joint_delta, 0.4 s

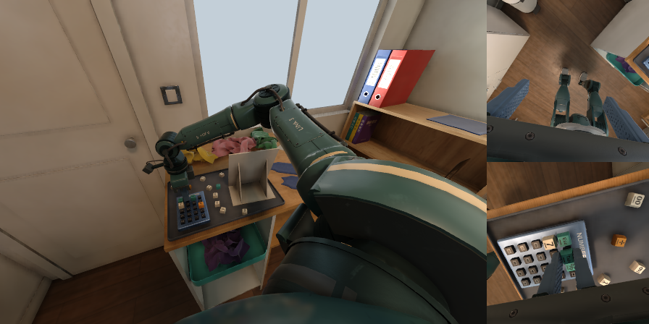R joints 102 38 -120 89 -79 69 -17, 509 -225 58, 0 -1 -100, 89 -46 0, 18. L joints 138 42 -109 106 -53 95 -120, 380 170 335, 0 0 -100, 0 -100 0, 110. Torso joints 454. Base. Head -48 36. Camera 88 -65 498, 54 -60 -59, -74 -67 0

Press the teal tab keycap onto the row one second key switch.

R491502498502492486502492
